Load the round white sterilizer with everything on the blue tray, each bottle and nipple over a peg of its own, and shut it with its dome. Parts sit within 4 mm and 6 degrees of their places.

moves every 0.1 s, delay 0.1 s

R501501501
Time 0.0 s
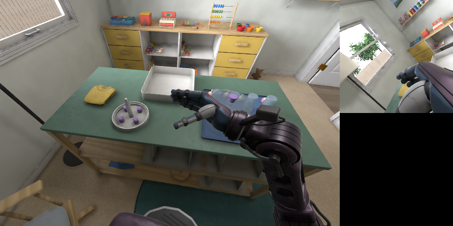C548 R508557308400509495495500600080t513490603i518589604m503590605r489590602l476588586e583610258 E531548

E491500
E467499
E434498
R502502500 E400497
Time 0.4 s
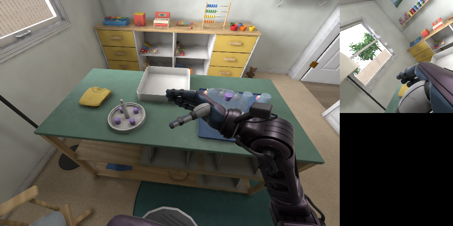C548 R503557308401509488488500599080t513490603i518589604m503590605r489590602l476588586e581610263 E527548

E374497
E363497
E366497
E384497
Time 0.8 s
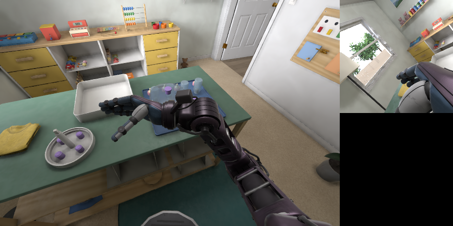C547 R468557297420509441441500581080t513490603i518589604m503590605r489590602l476588586e557610297 E497548

E416498
hold
hold
hold
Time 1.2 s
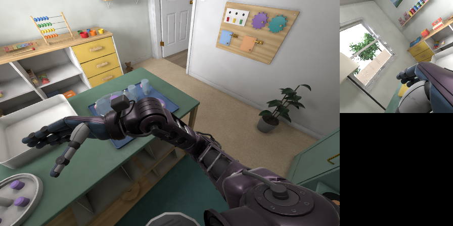C547 R448557280445509417417500555080t513490603i518589604m503590605r489590602l476588586e533610311 E477547

hold
hold
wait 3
R500501501499499500500
R501501498498497500500
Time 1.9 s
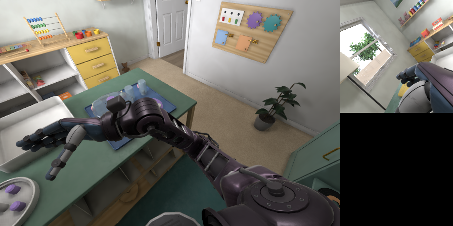C547 R448557279446509416416500554080t513490603i518589604m503590605r489590602l476588586e532610311 E476547

R501500495497495499500e499494506
R502500493496493499500e501491509
R503499491494491499500e502490510
R504499490491490498500e502490509
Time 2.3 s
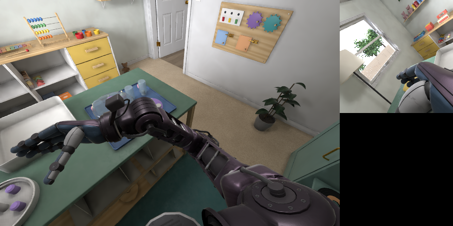C547 R449557276453505412412503547080t513490603i518589604m503590605r489590602l476588586e532609312 E476547

R504497490489489497500e503488511
R505496491487488496500e504486512
R505494493485487496500e505484513
R505493496482487495500e506483513
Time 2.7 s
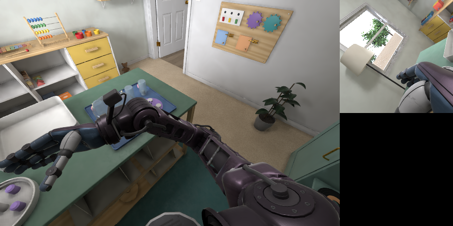C547 R451554271468492406406514531080t513490603i518589604m503590605r489590602l476588586e534605316 E476547

R504491499479489493500e507481514
R502490505477491491500e508480514
R499489512474493490500e509479514
R495489520471495489500e510478514
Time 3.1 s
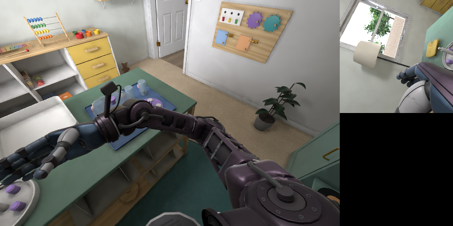C547 R453549271480465408405531509080t513490603i518589604m503590605r489590602l476588586e537599321 E476547

R491490529469499487500e511476513
R486492539467503485500e513474513
R483497548465507483500e514473512
R481504557464511481500e515473511
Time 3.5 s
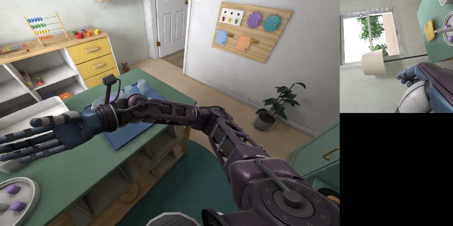C547 R447544285470433432413549491080t513490603i518589604m503590605r489590602l476588586e542591325 E476547

R482512566464515480500e517472510
R485521575464520479500e519470509
R491531582464523477500
R499539585464526476500
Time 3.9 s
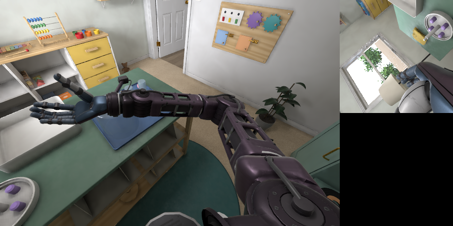C547 R439549314438424481427565480080t513490603i518589604m503590605r489590602l476588586e549581329 E476547

R510546588464529476500e518470504
R523550587465531476500e519471502
R537552583464532477500e521473500
R549551576464533478500e520472499
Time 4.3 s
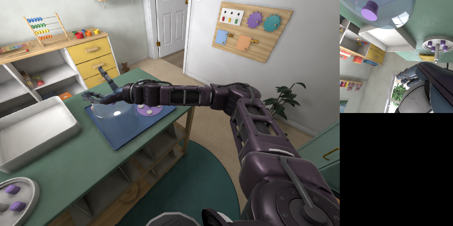C547 R444569352422455543441576471080t513490603i518589604m503590605r489590602l476588586e556571330 E476547

R559547568464533481500e519471498
R566540557465532484500e517474497
R569534545465532487500e517475496
R568527532466530490500e517478495
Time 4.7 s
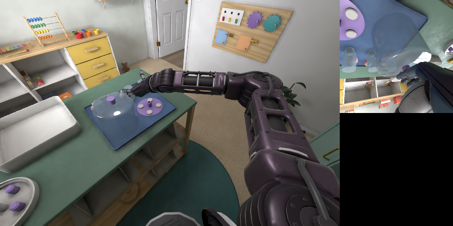C547 R470588380447507584445573460080t513490603i518589604m503590605r489590602l476588586e565561329 E476547

R566519522466528493500
R561512512467526497500
R554508504468523500500
R547502498470521502500e512479492
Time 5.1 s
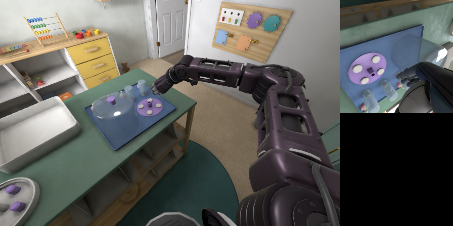C547 R498597388484551584433556452080t513490603i518589604m503590605r489590602l476588586e572556326 E476547

R539498493472518504500e512477492
R532493490475516506500e511481492
R527492488476514507500e511488492
R522489489479511508500e509492494
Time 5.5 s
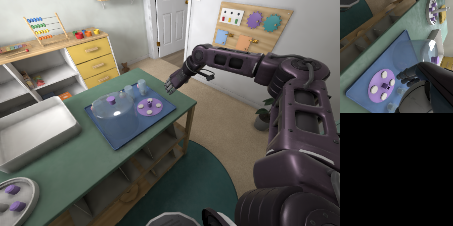C547 R515596384498580560418533453080t513490603i518589604m503590605r489590602l476588586e577548323 E476547

R517488490482509508500e508491494
R513489490484507508500e507492494
R510489492487506507500e506495495
R507490494489504507500e505495495
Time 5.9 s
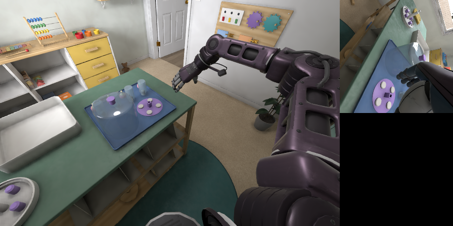C547 R522591379494592539410512458080t513490603i518589604m503590605r489590602l476588586e581545320 E476547

R505492495492503506500
R503495497494502504500
R502497498496502502500
hold
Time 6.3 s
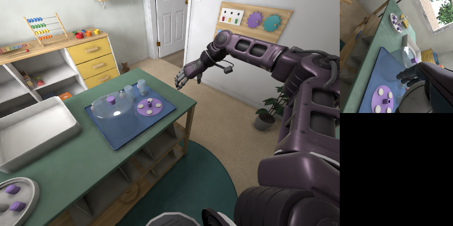C547 R524588377488595529408500462080t513490603i518589604m503590605r489590602l476588586e583545319 E476547

R499501500500500500500
hold
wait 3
R498502501
R498503502
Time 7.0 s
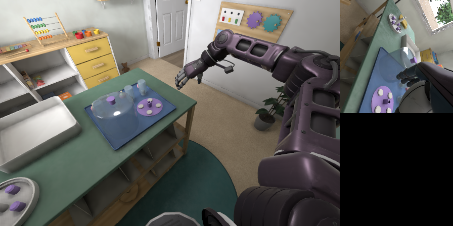C547 R524587376488595529408500462080t513490603i518589604m503590605r489590602l476588586e583545319 E476547

hold
hold
hold
B501500502
B503498509
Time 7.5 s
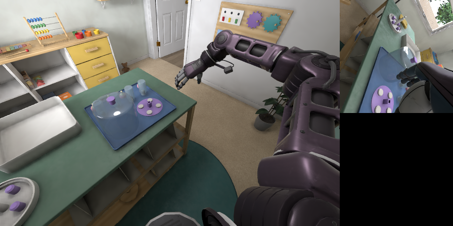C547 R524588377488595529408500462080t513490603i518589604m503590605r489590602l476588586e583545319 E476547

B508496520
B513494533
B517493545
B520491555
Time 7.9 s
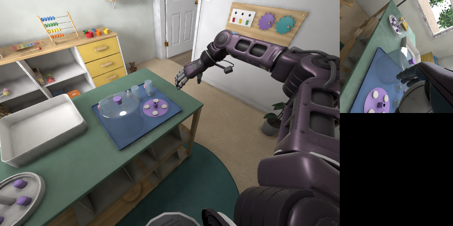C547 R524588377488595529407500462080t513490603i518589604m503590605r489590602l476588586e584545317 E476547

B524490563
B527489569
B529488575
R498501500 B530488579
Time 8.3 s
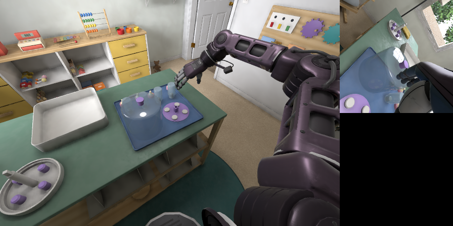C547 R524588376488595529408500462080t513490603i518589604m503590605r489590602l476588586e585545315 E476547

B531488580
B530488578
B529488576
B527489571
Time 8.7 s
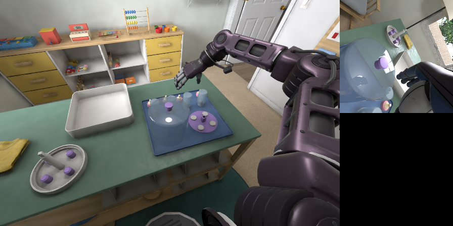C547 R523588376488595529408500462080t513490603i518589604m503590605r489590602l476588586e585545315 E476547

B524490563
B522490556
B517492545
B513494535
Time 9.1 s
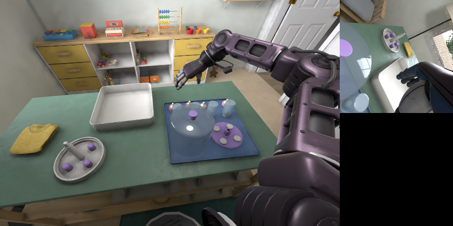C547 R524588376488595528408500462080t513490603i518589604m503590605r489590602l476588586e584545316 E476547

B508496522
B504498510
hold
hold
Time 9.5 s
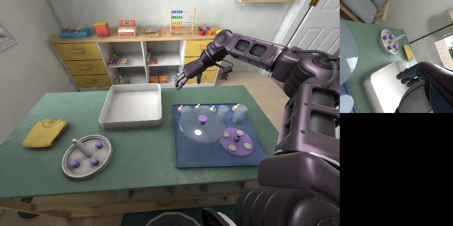C547 R524588376488595528408500462080t513490603i518589604m503590605r489590602l476588586e583545318 E476547

hold
hold
hold
R500505499e500503500
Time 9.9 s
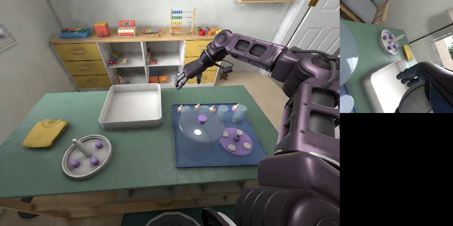C547 R524588376488595529408500462080t513490603i518589604m503590605r489590602l476588586e583545318 E476547

R500512498e500511500
R499521499e500519500
R499526499e500522500
R499527499e500523500
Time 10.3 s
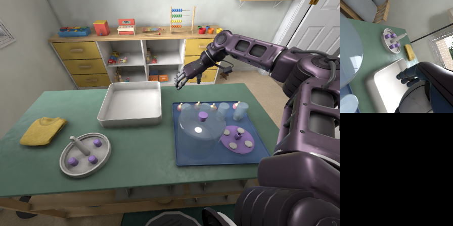C547 R524589376488595529408500462080t513490603i518589604m503590605r489590602l476588586e583544319 E476547

R499525499e500523500
R500519499e500520500
R500510499e500511499
hold
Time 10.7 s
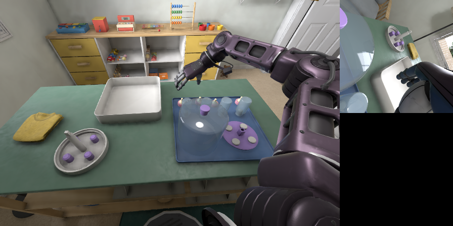C547 R524589376488595529408500462080t513490603i518589604m503590605r489590602l476588586e583545319 E476547

hold
hold
hold
R499501499
R499505499t500509501i500491501m500491500r500491500l500493504
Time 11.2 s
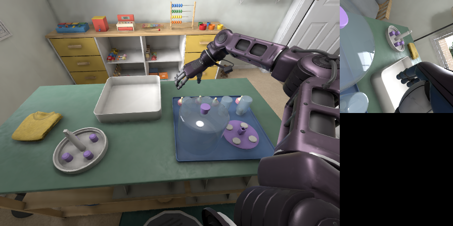C547 R524588376488595529408500462080t513490603i518589604m503590605r489590602l476588586e583545318 E476547

R501515499t500512501i500488501m500488500r500488500l500491504
R502527500t500513501i500488500m500488500r500489500l500491504
R503537501t500504500i500499500m500499500
R503540501t500514500i500494500m500497500r500496500l500497501
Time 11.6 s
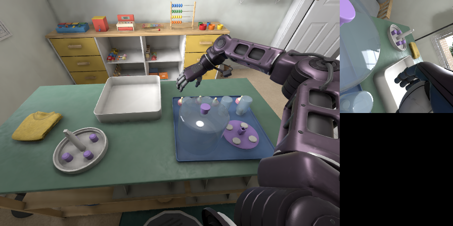C547 R524593376488595529408500462064t513501605i518577605m503578605r490579602l476579590e583547319 E476547

R502539500t500503500i500497500m500499500r500497500
R500533499t500513500i500491500m500495500e497508503
R499527499t500496500i500501500m500497500
R499519499i500502500
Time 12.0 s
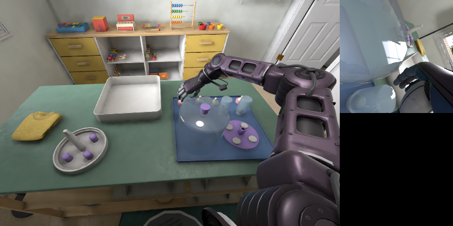C547 R525609377488595528408500462052t513510605i518572605m503576605r490575602l476576591e582553320 E476547

R500511499t500493499i500503500
Rt500497500i500501500
Rt500499500
hold
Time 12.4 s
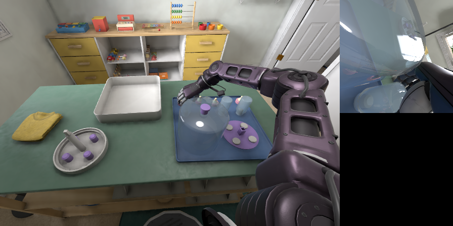C547 R525614377488595529408500462057t512504605i518574605m503574605r490575602l476576591e581555320 E476547

hold
hold
R500500498
R500499497
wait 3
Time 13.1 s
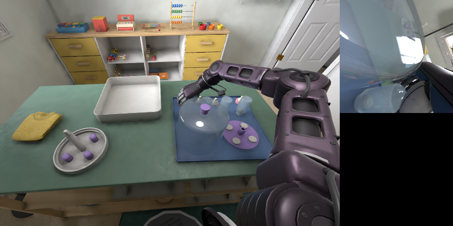C547 R525614376488595529408500462057t512505605i518574605m503574605r490575602l476576591e582555320 E476547

Rt500508500i500491500m500490500r500491500l500492501
Rt500511500i500489500m500488500r500488500
Rt500510500i500490500m500495500r500493500l500493500
Rt500500499i500500499r500495500l500494500
Rt500507499i500498499m500498499
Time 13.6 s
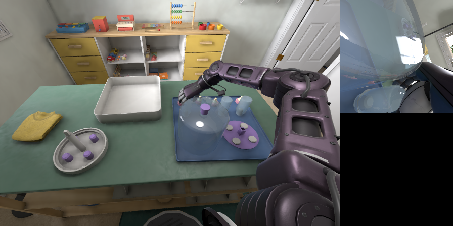C547 R525614376488595529408500462045t513509605i518566606m503567606r490565602l477568592e582555320 E476547

Rt501514498i500494499m500495499
Rt501519498i500491500m500494499
R500499499t501517498i499491499r500497499
R500496499t500518497i499489498m500491498l500497500
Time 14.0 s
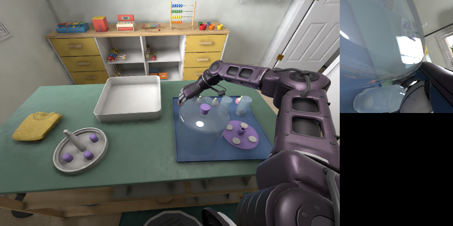C547 R525614376488595529408500462044t513510604i518567605m503568605r489563602l476564592e582555320 E476547

R499491499
R499485499t500518497
R499480499t500519497i500491499m501493499
R497474498
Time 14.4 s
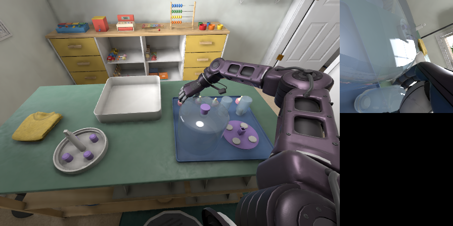C547 R525610376488595529408500462043t513510604i517565605m503566605r489562602l476561592e582554319 E476547

R492468495500501500500
R484464490500502500500e503480495
R473466483500504500500
R462471477500505500500
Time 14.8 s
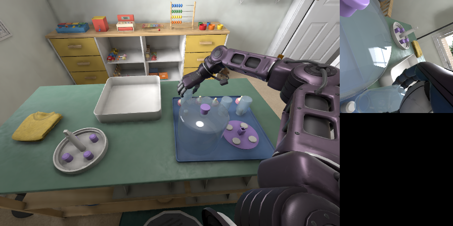C547 R522598375489595529407500463043t513510604i518565605m503567606r489562602l476561592e584548318 E476547

R455477475500505500500
R452482476500505500500
R450486478499506500500e480479508
R450489479500506500500e476478509
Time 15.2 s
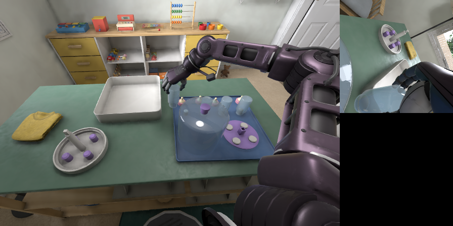C547 R506587365491595530405500470043t513510604i518565605m503567606r489562602l476561592e581542319 E476547

R448493480500506501500e471477509
R447496481500506501500e466477509
R447500482500507500500e460477509
R446503482500507500500e456477507
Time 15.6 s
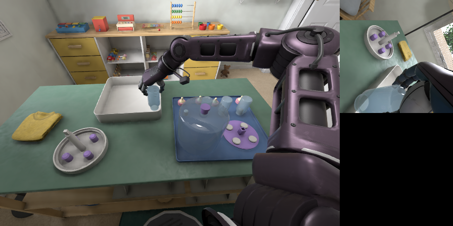C547 R485584357494595530402500479043t513510604i518565605m503567606r489562602l476561592e568533323 E476547

R446506483500507501500e452478504
R447507483500507501500t499519497
R448510482500506500500e449488501
R448512482501506500500e449495500
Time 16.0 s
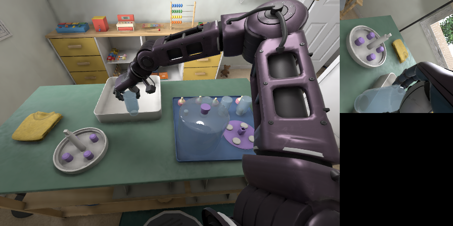C547 R463585350497595530401500489043t513510604i518565605m503567606r489562602l476561592e548524325 E476547

R448514483501506501500e447496496
R449516482500506501500e449504496
R450517482500506500500e454515498
R452519482500505500500e458526500
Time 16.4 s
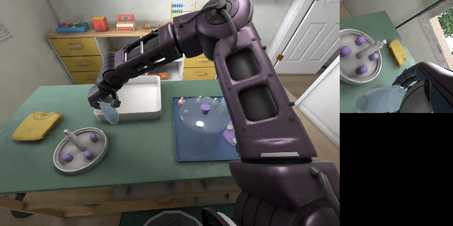C547 R442591343499595531400500497043t512510604i518565605m503567606r489562602l476561592e526524324 E476547

R454520483501505501500e460529498
R460520485501504501500
R471518489
R483514493
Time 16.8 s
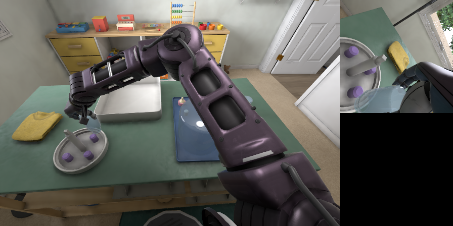C547 R424599336501595531400500504043t512510604i518565605m503567606r489562602l476561592e509535323 E476547

R493508497
hold
R501501500
hold
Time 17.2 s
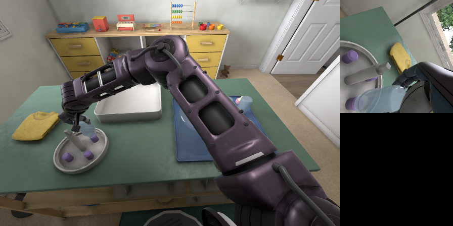C547 R419602334501595531400500504043t512510604i518565605m503567606r489562602l476561592e504538322 E476547

hold
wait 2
R501501499
hold
hold
